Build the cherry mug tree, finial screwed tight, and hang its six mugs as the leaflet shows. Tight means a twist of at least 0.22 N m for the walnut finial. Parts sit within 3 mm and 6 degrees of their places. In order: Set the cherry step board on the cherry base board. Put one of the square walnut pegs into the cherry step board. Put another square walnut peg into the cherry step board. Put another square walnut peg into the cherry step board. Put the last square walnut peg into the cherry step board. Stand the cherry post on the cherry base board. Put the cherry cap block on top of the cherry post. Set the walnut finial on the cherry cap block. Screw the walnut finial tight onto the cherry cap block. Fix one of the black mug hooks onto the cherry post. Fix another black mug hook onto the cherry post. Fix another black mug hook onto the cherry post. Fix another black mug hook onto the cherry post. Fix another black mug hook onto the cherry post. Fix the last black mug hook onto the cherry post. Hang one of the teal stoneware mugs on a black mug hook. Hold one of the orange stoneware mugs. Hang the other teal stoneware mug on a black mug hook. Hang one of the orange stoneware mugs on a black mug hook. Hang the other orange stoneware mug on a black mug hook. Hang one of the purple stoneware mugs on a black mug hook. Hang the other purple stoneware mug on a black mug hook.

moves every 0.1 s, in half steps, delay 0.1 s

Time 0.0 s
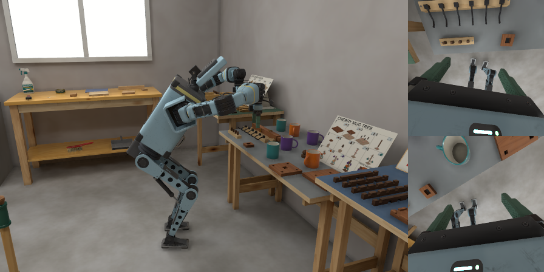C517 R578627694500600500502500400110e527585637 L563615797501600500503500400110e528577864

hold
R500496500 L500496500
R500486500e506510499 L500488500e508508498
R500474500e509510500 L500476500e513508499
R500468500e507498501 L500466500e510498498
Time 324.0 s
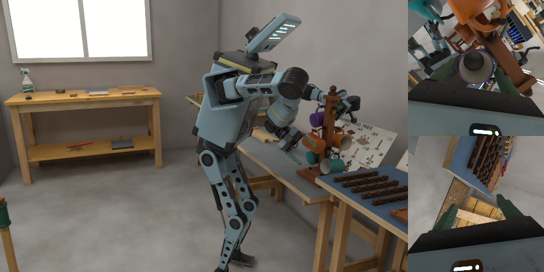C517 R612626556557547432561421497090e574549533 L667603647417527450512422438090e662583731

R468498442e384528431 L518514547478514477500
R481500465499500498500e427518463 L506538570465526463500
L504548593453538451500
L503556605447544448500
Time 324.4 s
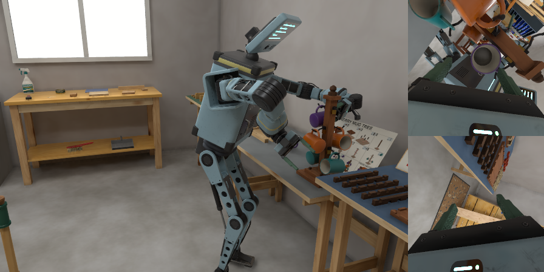C517 R606626545557546432561421497090e557553524 L671607659417535456486411456104e660583737

L499554606445550449500
L490548606447556452500
R499500498 L480544607446560457500e475494560
L469538608447564463500
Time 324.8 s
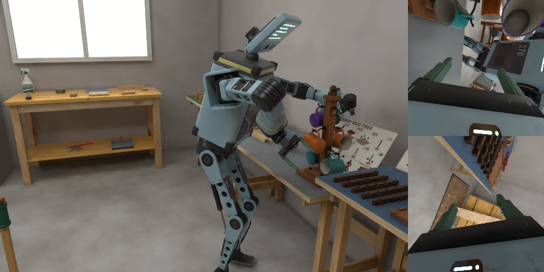C517 R606626545557546432561421497090e557553524 L670619683419551471445417507104e655584750

L459532606450568468500
L448526600450570473500
L437522596449572480500
L439526595450576488500
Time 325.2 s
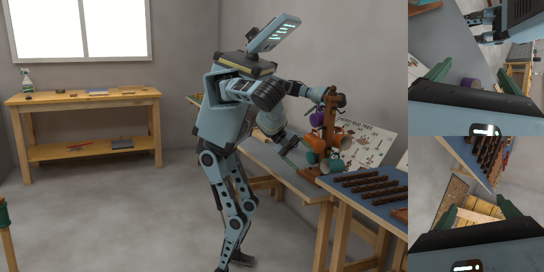C517 R606626545557546432561421497090e557553524 L660626706422562491448444564104e646581765

L449534593453576494500
L468550586453576500500
L490566578454578506500e489502510
L507578563457572512500
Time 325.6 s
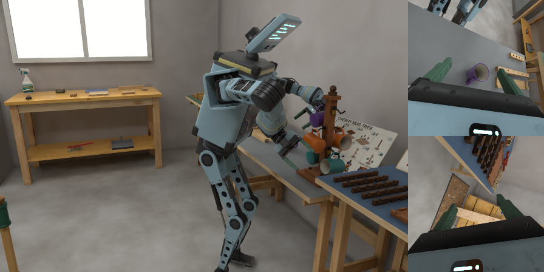C517 R606626545557546432561421497090e557553524 L650635726425565513495475597104e640579772

L517580550462564513500
L502570537476546509500
L481552525488522503500
L477530513
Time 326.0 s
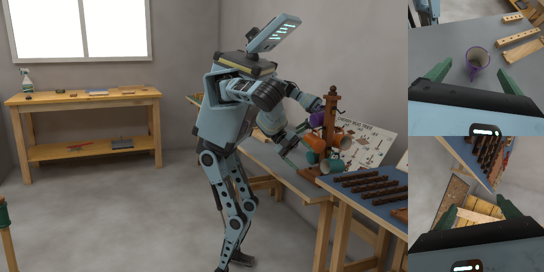C517 R607626545557546432561421497090e557553524 L652651736428564528536499593104e640585769

L491512504
L500502500500500500500
hold
hold
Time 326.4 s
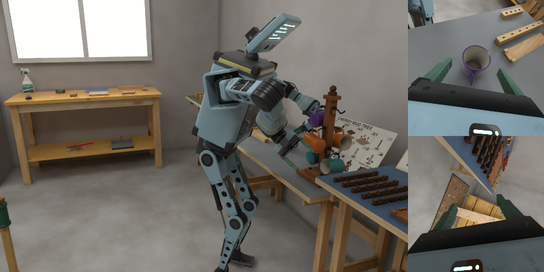C517 R606626545557546432561421497090e557553524 L649654737428564528537500593104e640585770

hold
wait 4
R502502499
hold
hold
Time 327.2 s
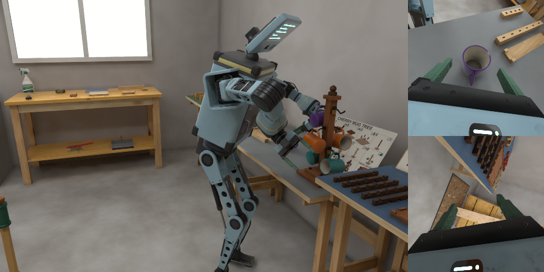C517 R607626545557546432561421497090e557553524 L649654737428564528537500593104e640585770

L486512507
L473526513
L467530515
L467528514
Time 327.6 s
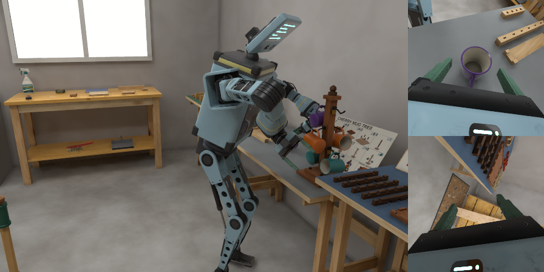C517 R607626545557546432561421497090e557553524 L645658739428564528537500593104e638585772

L467528514
L469528514
L476522511
L486512507499500498500
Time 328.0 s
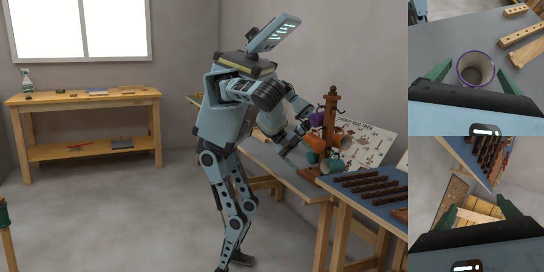C517 R607626545557546432561421497090e557553524 L638664742428564528537500593104e636585774

L495506503
hold
hold
L500498500500500500460
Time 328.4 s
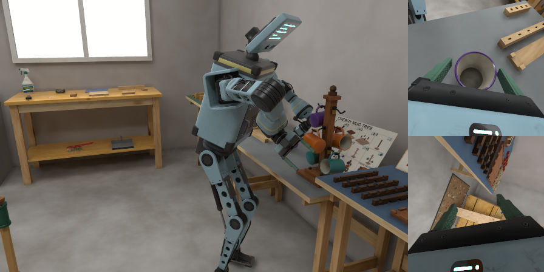C517 R607626545557546432561421497090e557553524 L638665742429564528537500593104e635585774

L500498500500500500460
L500500500500500500460
L500500500500500500460
L500500500500500500490
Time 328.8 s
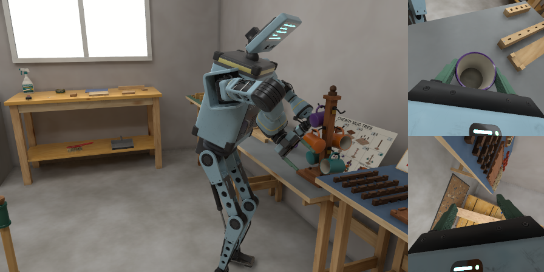C517 R607626545557546432561421497090e557553524 L637664742429564528537500593078e635585774

L500500500500500500490
L500500500500500500490
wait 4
L500486500
L498468496
L488444475
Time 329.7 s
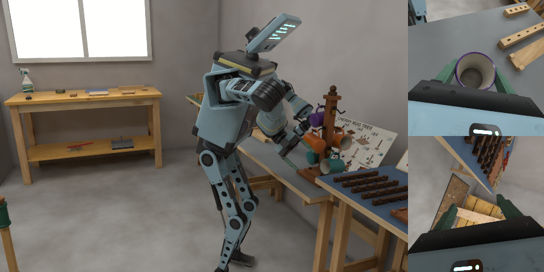C517 R607626545557546432561421497090e557553524 L637661742429565528537500593078e635583775

L475426448
L465418430
L458418420
L457420414
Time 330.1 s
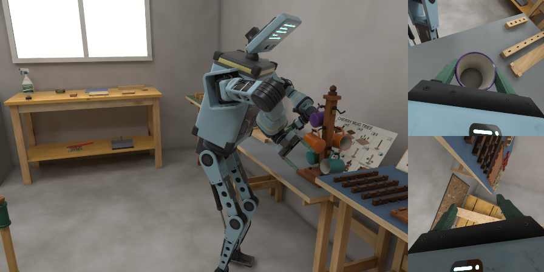C517 R607626545557546432561421497090e557553524 L630644728430565528537500593078e636580775

L456420412e527512472
L459420413e532516465
L460422410499498498500e536522454
L463426407499496489500e542522443
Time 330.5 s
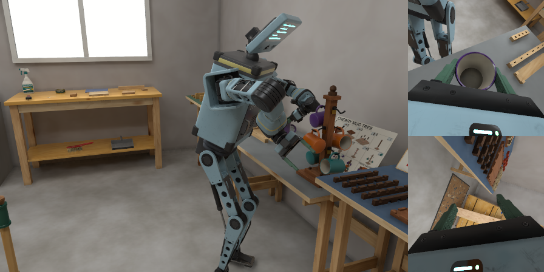C517 R607626545557546432561421497090e557553524 L621627709430566528537499593078e642583768

L466430403500492480500
L468436400499490474500
L472440398500488471500
L477446391499488470500
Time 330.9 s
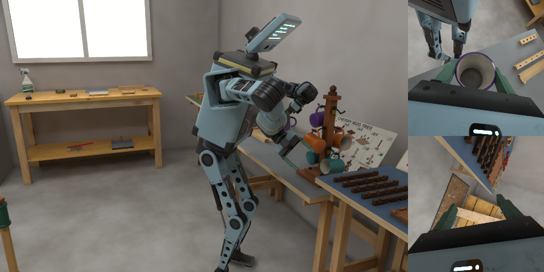C517 R607626545557546432561421497090e557553524 L614613687442578523530493595078e654587748

L484452386498488468500e558482360
L487458384498486468500e555436359
L491462383497486466500e543410365
L498470379499486465500e519436358
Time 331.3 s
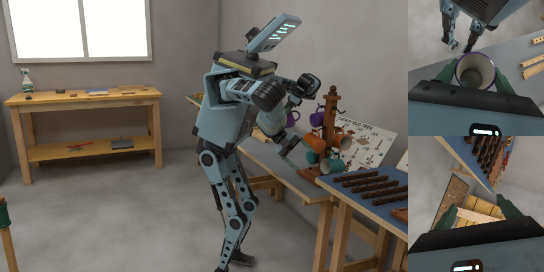C517 R607626545557546432561421497090e557553524 L610604662461591518518488598078e665576717

L506478376497486466500e500456359
L509486374498486468500e487458369
R500498500 L514486374497488466500e475450377
L518490374497488466500e466448386
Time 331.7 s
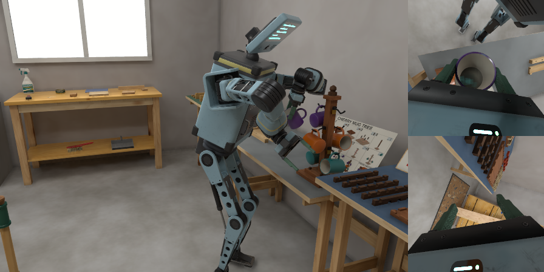C517 R607626545557546432561421497090e557553524 L612599634484598514506486599078e663566687

L523498374497486466500
L530500375497486466500
L538498378498488463500
L554500384498488463500
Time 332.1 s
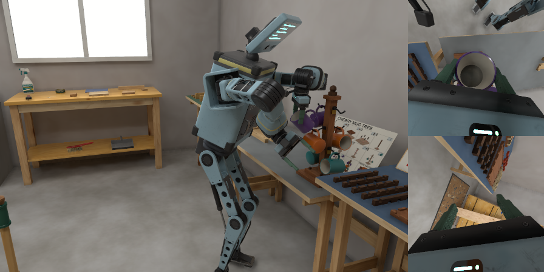C517 R607626545557546432561421497090e557553524 L617599607508599513493487599078e652557665

L569498392496486464500
L584498407496486464500
L596498426498488463500e452466459
L611498463498488463500e476468482
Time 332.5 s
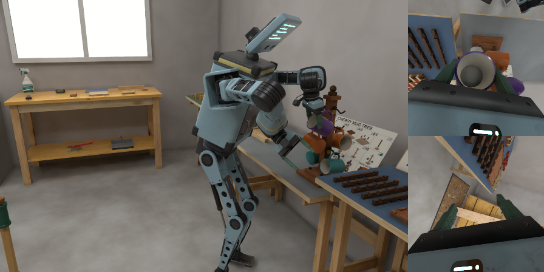C517 R607626545557546432561421497090e557553524 L634599587532594514480492598078e639550652

L622496496496488464500e503478507
L619500519498488468500
L602504529499490474500
L560516534501494484500
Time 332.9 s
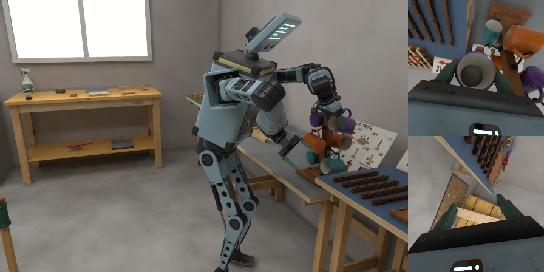C517 R607626545557546432561421497090e557553524 L657599588551584516471499596078e642547655

L521522534501498493500
L501514522
L502504508
L501500502
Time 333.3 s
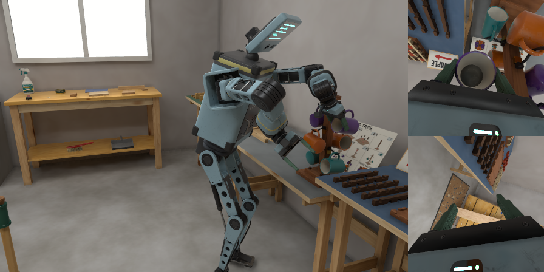C517 R607626545557546432561421497090e557553524 L660602593553583517470500596078e646549658

hold
L500498500501500497500
hold
hold
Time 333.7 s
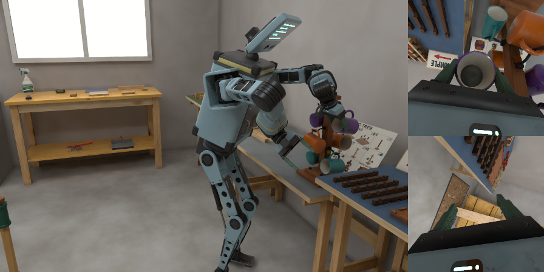C517 R607626545557546432561421497090e557553524 L660602593554583517470500595078e645549658

hold
L501496506503498492500
L500494513504498485500
L493496523504498485500e500478504
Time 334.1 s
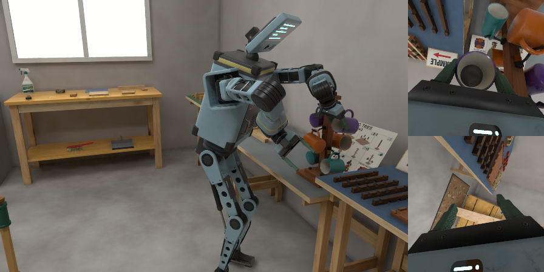C517 R607626545557546432561421497090e557553524 L660601594558579519470500595078e645548658

L493498532504498489500e502468510
L493502532e507476514
L491508528e507482514
L492518526e504484509
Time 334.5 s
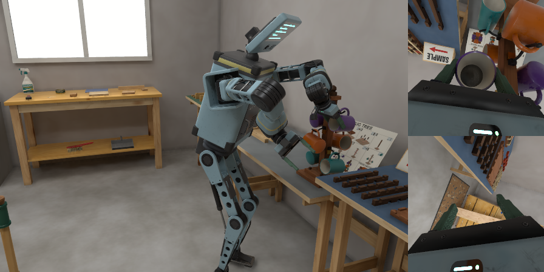C517 R607626545557546432561421497090e557553524 L658603601561576520469500595078e647543661

L492516521e503488507
L492516517e504500505
L496512511
L498508505
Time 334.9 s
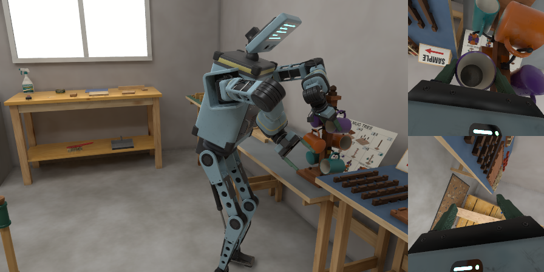C517 R607626545557546432561421497090e557553524 L657606604561576520469500595078e648542662

hold
hold
L500502500500500500512
hold
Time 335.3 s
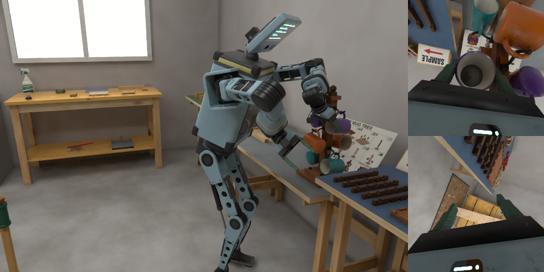C517 R607626545557546432561421497090e557553524 L657607605561576520469500595086e648542662

hold
hold
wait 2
L489486496
L479472492
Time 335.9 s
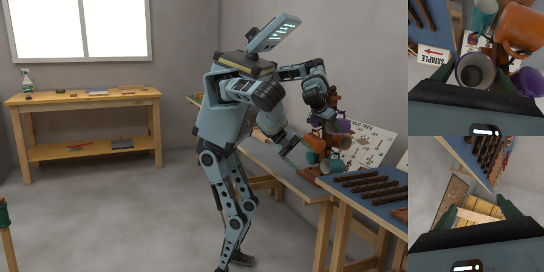C517 R607626545557546432561421497090e557553524 L656606604561576520469500595090e647542662

L465456488e478466486
L458448487e467450482
L458450491e469452486
L459458497e475464490
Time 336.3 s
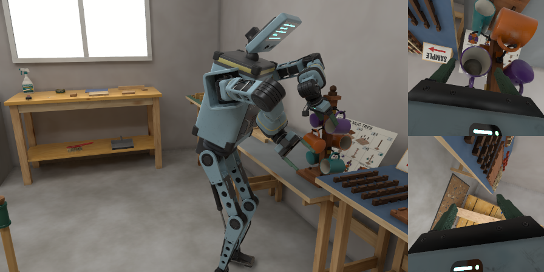C517 R607626545557546432561421497090e557553524 L648595602562576520469500595090e642533659

L448448502e474462492
L437430503e480472494
L443422509e487476501
L458416518e491470509
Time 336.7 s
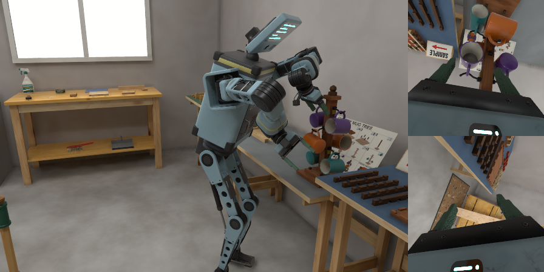C517 R607626545557546432561421497090e557553524 L635581603561576520469500595090e638526659

Re500498500 L476410529e485442525
L489410534e474416539
L495426531e470420540
L496448524e475442532
